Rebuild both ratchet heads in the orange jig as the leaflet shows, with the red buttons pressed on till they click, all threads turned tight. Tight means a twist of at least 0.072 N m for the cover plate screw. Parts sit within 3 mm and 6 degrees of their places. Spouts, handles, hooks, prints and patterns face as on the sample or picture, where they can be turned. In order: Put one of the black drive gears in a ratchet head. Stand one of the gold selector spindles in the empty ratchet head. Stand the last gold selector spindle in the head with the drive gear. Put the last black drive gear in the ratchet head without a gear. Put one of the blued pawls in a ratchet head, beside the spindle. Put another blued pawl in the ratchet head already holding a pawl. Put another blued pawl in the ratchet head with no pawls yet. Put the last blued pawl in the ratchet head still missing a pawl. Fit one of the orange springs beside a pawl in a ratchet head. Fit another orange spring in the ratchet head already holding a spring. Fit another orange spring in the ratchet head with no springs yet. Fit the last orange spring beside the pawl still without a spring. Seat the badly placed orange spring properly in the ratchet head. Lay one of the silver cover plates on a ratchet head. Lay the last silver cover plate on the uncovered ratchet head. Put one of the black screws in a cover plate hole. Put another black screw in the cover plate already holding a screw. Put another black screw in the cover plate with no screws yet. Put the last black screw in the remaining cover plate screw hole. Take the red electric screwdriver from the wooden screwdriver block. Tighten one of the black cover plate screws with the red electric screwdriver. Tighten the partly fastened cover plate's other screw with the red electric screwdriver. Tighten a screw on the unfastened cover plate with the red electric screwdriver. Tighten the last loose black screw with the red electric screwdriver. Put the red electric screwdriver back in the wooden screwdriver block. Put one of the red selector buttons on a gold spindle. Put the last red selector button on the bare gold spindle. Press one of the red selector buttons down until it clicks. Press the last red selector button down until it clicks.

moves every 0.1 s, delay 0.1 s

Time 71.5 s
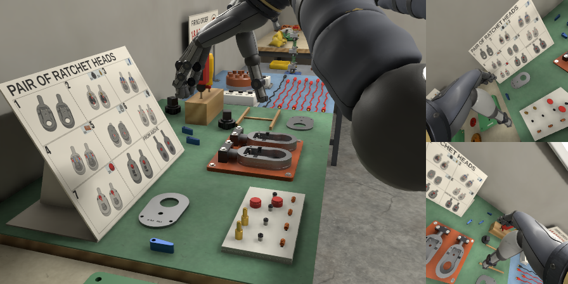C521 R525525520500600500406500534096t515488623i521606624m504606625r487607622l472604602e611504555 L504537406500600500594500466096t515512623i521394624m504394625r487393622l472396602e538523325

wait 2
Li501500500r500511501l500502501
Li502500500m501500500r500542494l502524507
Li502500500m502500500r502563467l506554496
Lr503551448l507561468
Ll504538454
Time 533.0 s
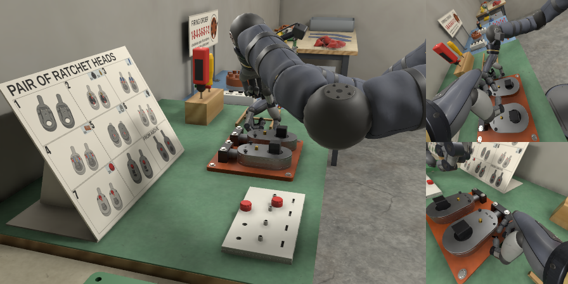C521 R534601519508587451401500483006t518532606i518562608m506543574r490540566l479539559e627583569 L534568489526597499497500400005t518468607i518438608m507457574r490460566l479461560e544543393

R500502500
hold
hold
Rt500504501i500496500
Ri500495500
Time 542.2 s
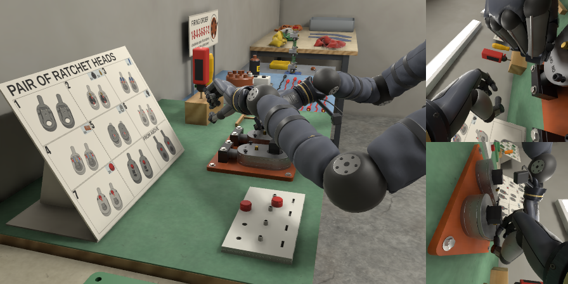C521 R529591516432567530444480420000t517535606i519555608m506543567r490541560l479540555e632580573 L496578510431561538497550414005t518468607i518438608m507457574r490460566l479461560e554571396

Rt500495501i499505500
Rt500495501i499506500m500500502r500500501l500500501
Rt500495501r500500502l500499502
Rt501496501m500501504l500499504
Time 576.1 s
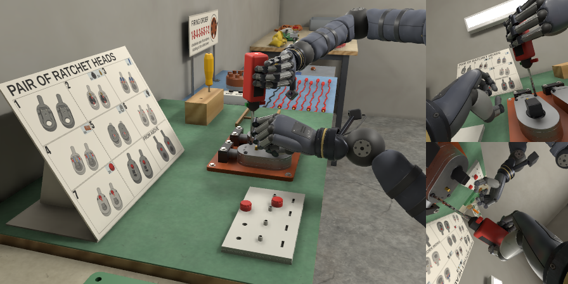C521 R523551487408501461539506408036t514520624i520571625m504571625r487571622l472587610e611530584 L525581462441561552571571498005t518468607i518438608m507457574r490460566l479461560e625609392

R499506501
hold
hold
hold
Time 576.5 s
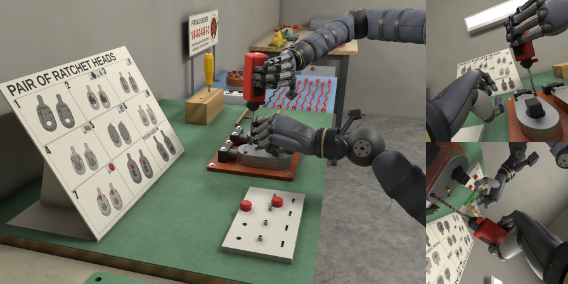C521 R523551487408501461539506408036t514520624i520571625m504571625r487571622l472587610e611530584 L525581462441561552571571498005t518468607i518438608m507457574r490460566l479461560e625609392

hold
hold
hold
R500506501
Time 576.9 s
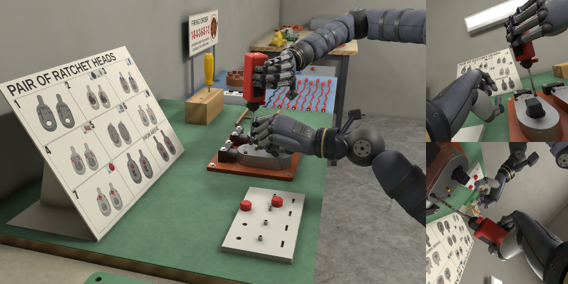C521 R523551487408501461539506408036t514520624i520571625m504571625r487571622l472587610e611530584 L524581462441561552571571498005t518468607i518438608m507457574r490460566l479461560e625609392

hold
hold
Rt504543482
hold
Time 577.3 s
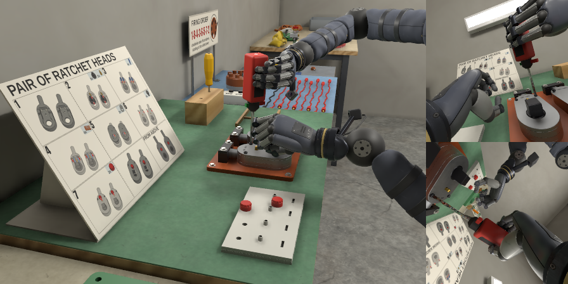C521 R522551487408501460540506409036t514520624i520570625m504571625r487570622l472587610e611530584 L524581462441561552571571498005t518468607i518438608m507457574r490460566l479461560e625609392

Rr500494499
hold
hold
R500503503
R500501503
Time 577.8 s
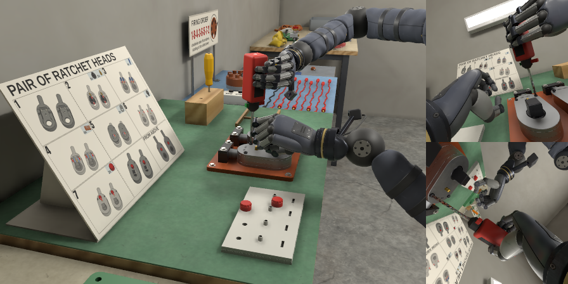C521 R523551487409501459541506409036t514520624i520570625m504570625r487570622l472587610e610529584 L524581462441561552571571498005t518468607i518438608m507457574r490460566l479461560e625609392

R500500503501501499500
R500499503501499500500
R500499503500497500500
R500498502500496500500t503544482m500490498
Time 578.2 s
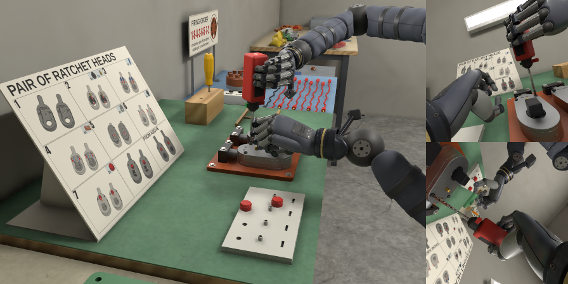C521 R523551487410502457543507410036t515520624i520570625m504570625r487570621l472587610e610526583 L524581462441561552571570498005t518468607i518438608m507457574r490460566l479461560e625609392

R500497501500496500500
R500496500500496500500
R501494500500497500500
R501492499
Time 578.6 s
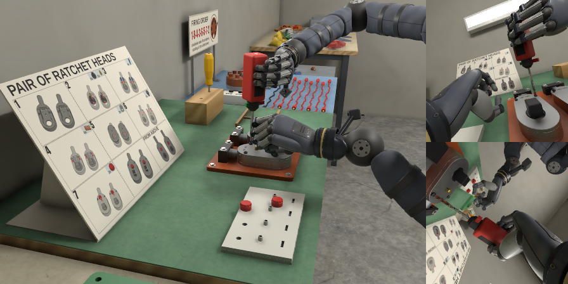C521 R522550488413502451549507413036t516520624i521571625m503571625r487570622l472587610e609523583 L524581462441561552571570498005t518468607i518438608m507457574r490460566l479461560e625609392

hold
hold
hold
hold
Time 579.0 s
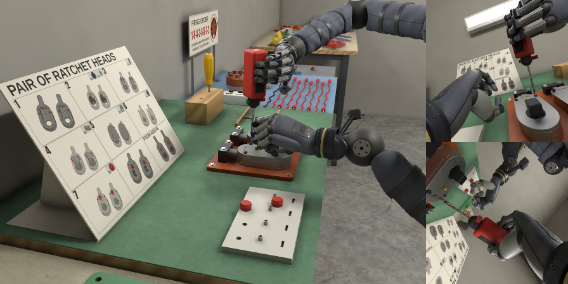C521 R523549487413502451549507413036t516520624i521571625m503571625r487570622l472587610e609523583 L524581462441561552571571498005t518468607i518438608m507457574r490460566l479461560e625609392

R502498502
R504497505500501500500
R506496513500504500500t501543482i500476492m501489496r501494499
R508495520500506500500
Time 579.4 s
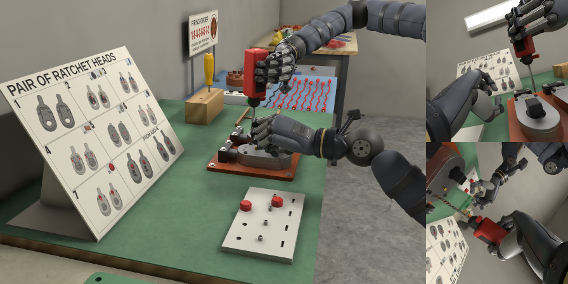C521 R524548490412502453547506412036t516520624i521571625m504571625r487570622l472587610e612522584 L524582462441561552571570498005t518468607i518438608m507457574r490460566l479461560e625609392

R507495524500506500500e521495512
R505496524500506500500
R502498517500505500500
R500499508
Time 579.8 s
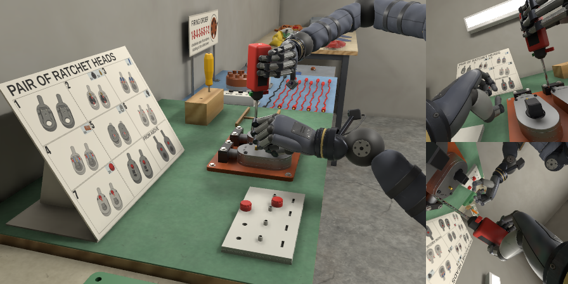C521 R526547499408502460540506409036t516520624i522571625m504571625r487570622l472587610e620522589 L524581462441561552571570498005t518468607i518438608m507457574r490460566l479461560e625609392

R499499503
hold
hold
hold
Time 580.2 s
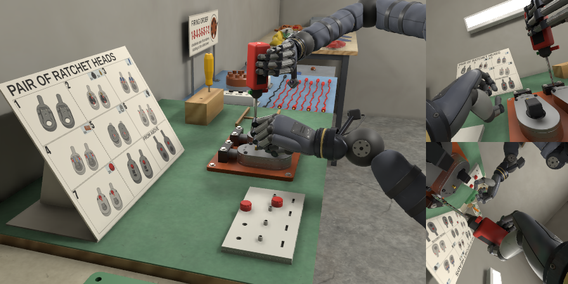C521 R526547501408502461539506408036t516520624i522571625m504571625r487570622l472587610e620522589 L524581462441561552571571498005t518468607i518438608m507457574r490460566l479461560e625609392

R501500500499500499500
hold
R501500500499500499500
R501500500
hold
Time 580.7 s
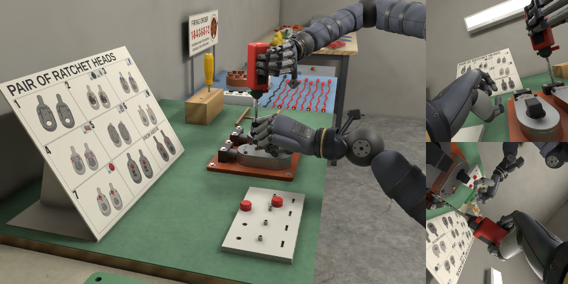C521 R526547501408502461539504408036t516520624i522571625m504571625r487570622l472587610e620522589 L524581462441561552571570498005t518468607i518438608m507457574r490460566l479461560e625609392

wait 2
R500500500
R500502500
R500503500
R500504500
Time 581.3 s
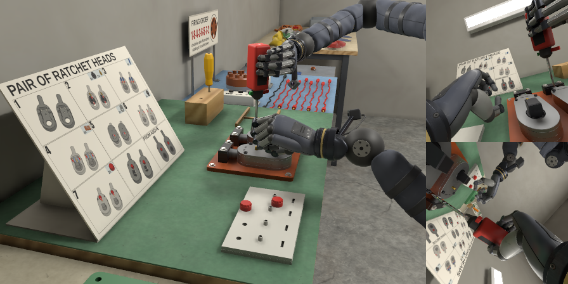C521 R526548501408502461539504408036t516520624i522571625m504571625r487570622l472587610e620523589 L524581462441561552571570498005t518468607i518438608m507457574r490460566l479461560e625609392

R500504499
R501505499
R501505500
hold
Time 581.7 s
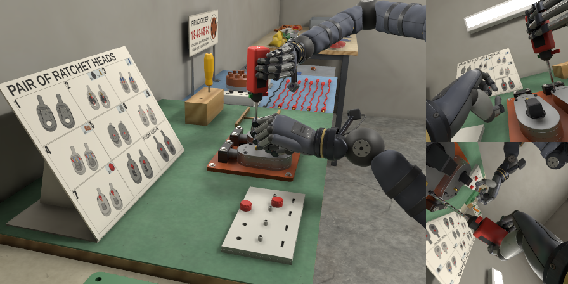C521 R526549501408502461539504408036t514520624i521571625m504571625r487571622l472587610e620524589 L524581462441561552571571498005t518468607i518438608m507457574r490460566l479461560e625609392

R499505501500501499500t502543482r501492498
hold
hold
hold
